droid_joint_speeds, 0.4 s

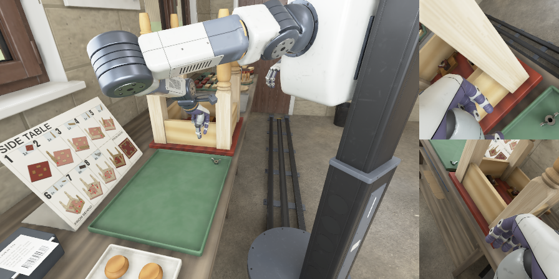R joints 30 49 -21 96 94 -91 -53, 477 -276 965, -12 7 -99, 17 98 5, 60, tips 15 9 124, 21 84 125, 4 85 126, -13 85 122, -28 87 109. L joints 40 83 -73 128 71 -35 -12, 357 265 886, -3 5 -100, -55 83 6, 17, tips 15 -24 124, 15 -69 125, 6 -44 74, -10 -40 66, -22 -39 60. Torso joints 755. Base. Camera -342 644 1284, 76 -45 -47, -52 -85 -3

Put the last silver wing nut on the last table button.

[0.00, 0.00, 0.00, 0.00, 0.00, 0.00, 0.00, 0.37, 0.000, 0.000, 0.000, 0.000, 0.000, 0.000, 0.000, 0.000, 0.000, 0.000, 0.000, 0.000, 0.000, 0.000, 0.000, -0.60, -0.07, -0.11, 0.07, -1.57, 0.38, 1.27, 0.82, 0.000, 0.000, 0.000, 0.000, 0.000, 0.000, 0.000, 0.000, 0.000, 0.000, 0.000, 0.000, 0.000, 0.000, 0.000, 0.000, 0.000, 0.000, 0.000]
